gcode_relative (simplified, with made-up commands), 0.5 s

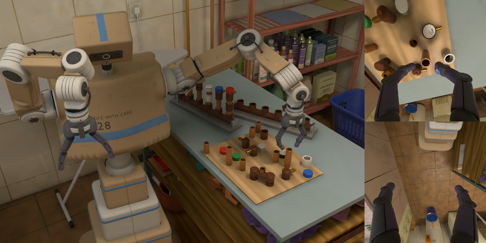R 383 -144 1117, 0 0 -100, 0 100 0, 126, tips 0 -74 146, 0 74 147. L 316 614 913, 0 0 -100, 12 99 0, 41, tips 0 29 146, 0 -29 146. Base. Camera 1363 -180 1826, -80 28 -53, 35 94 -4

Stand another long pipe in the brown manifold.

T1 G91 G1 X0.1 Y0.0 Z-0.1
T2 G91 G1 X-0.1 Y1.4 Z-26.3 A0.3 B0.0 C0.3 S26.0
T2 M100 (thumb) 0.0 -9.3 -0.1
T2 M100 (index) 0.0 7.0 0.0
